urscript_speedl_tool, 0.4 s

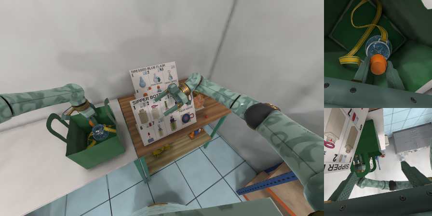R -4 372 387, -82 41 -39, 43 0 -90, 100. L -399 501 386, 0 100 -1, -83 0 55, 35. Base. Camera 1460, 0 71 71, 100 0 0

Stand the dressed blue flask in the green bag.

speedl(in_tool([0.000, 0.000, 0.000, 0.00, 0.00, 0.00]), a=5) # right
rq_move(22) # right
speedl(in_tool([-0.001, -0.001, 0.000, 0.00, 0.00, 0.00]), a=5) # left
rq_move(145) # left
set_base([0.000, 0.000, 0.000])
